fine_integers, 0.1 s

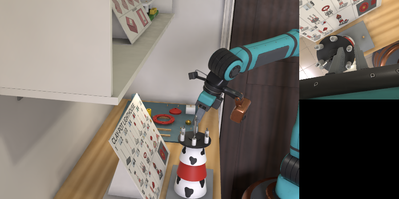R 336 578 1028, 33 5 -94, 16 -99 0, 23. Camera -151 1630 1557, 51 -78 -37, -83 -56 3
33614,57797,102828,-30581,-2444,-5287,2261

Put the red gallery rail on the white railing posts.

36014,55736,103779,-30574,-2433,-5307,2261
